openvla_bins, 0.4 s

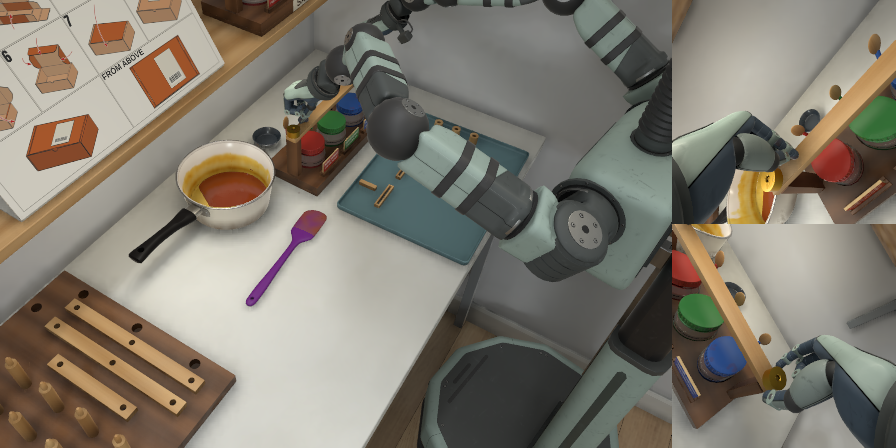R 66 -371 1414, -3 66 75, -96 -22 16, 19, tips 9 17 105, 16 59 106, 6 37 58, -8 34 53. L -67 -218 1280, -4 65 76, 84 43 -32, 0, tips 7 -42 102, 15 -36 103, 5 -36 62, -8 -34 55. Base. Camera 971, 3 -65 -76

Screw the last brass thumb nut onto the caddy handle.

128 128 128 128 128 128 8 126 137 128 131 119 127 128 128 128 128 128 128 128 128 128 128 128 128 0 128 128 128 128 128 128 128 128 128 128 128 128 128 128 128
